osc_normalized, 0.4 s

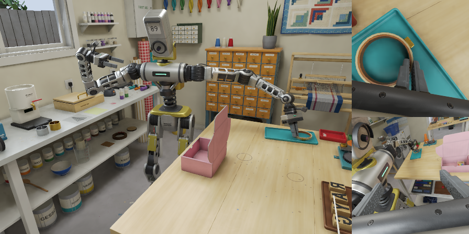R 299 -181 426, -22 94 -26, 98 21 -7, 110. L 141 808 25, 36 28 -89, 62 -78 0, 6. Base. Camera 1489 556 624, -88 -30 -37, -31 95 -3

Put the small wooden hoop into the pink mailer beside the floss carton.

[0.000, 0.000, 0.000, 0.000, 0.000, 0.000, -1.00, 0.130, -0.201, 0.401, -0.033, 0.010, 0.098, 1.00, 0.000, 0.000, 0.000]
